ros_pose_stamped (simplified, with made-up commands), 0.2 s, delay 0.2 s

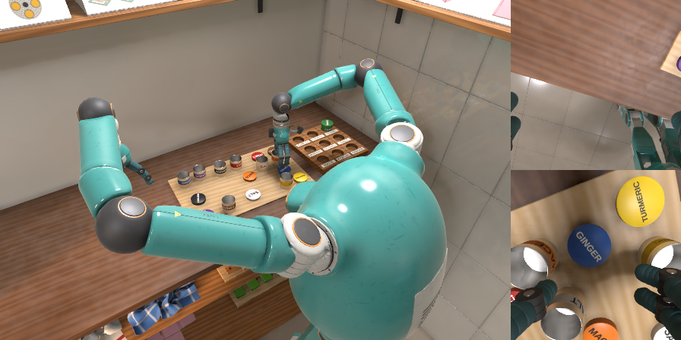R 448 -240 90, 0 0 -100, -82 57 0, 66, tips 0 -42 146, 12 41 146, -12 41 147. L 460 368 312, 0 0 -100, 0 -100 0, 126, tips 0 75 145, 12 -74 147, -12 -74 147. Base. Camera -243 616 938, 53 -55 -64, -73 -69 -1
right_pose: {position: {x: 0.4481, y: -0.2405, z: 0.0896}, orientation: {x: 0.465, y: -0.886, z: 0.002, w: 0.001}}
right_gripper: {position: 0.0665}
right_thumb: {thumb_x: 0.0000, thumb_y: -0.0424, thumb_z: 0.1458}
right_index: {index_x: 0.0115, index_y: 0.0411, index_z: 0.1461}
right_middle: {middle_x: -0.0115, middle_y: 0.0412, middle_z: 0.1467}
left_pose: {position: {x: 0.4595, y: 0.3679, z: 0.3121}, orientation: {x: 1.000, y: 0.001, z: 0.000, w: 0.000}}
left_gripper: {position: 0.1261}
left_thumb: {thumb_x: 0.0000, thumb_y: 0.0751, thumb_z: 0.1454}
left_index: {index_x: 0.0115, index_y: -0.0741, index_z: 0.1465}
left_middle: {middle_x: -0.0115, middle_y: -0.0741, middle_z: 0.1465}
base: {forward: 0.0000, left: 0.0000, turn_left: 0.000}

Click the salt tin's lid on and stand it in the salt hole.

right_pose: {position: {x: 0.4396, y: -0.1430, z: 0.0893}, orientation: {x: 0.465, y: -0.885, z: 0.000, w: 0.000}}
right_gripper: {position: 0.0667}
right_thumb: {thumb_x: 0.0000, thumb_y: -0.0423, thumb_z: 0.1459}
right_index: {index_x: 0.0115, index_y: 0.0415, index_z: 0.1461}
right_middle: {middle_x: -0.0115, middle_y: 0.0411, middle_z: 0.1468}
left_pose: {position: {x: 0.4596, y: 0.3680, z: 0.3116}, orientation: {x: 1.000, y: 0.000, z: 0.000, w: 0.001}}
base: {forward: -0.0001, left: -0.0001, turn_left: 0.000}
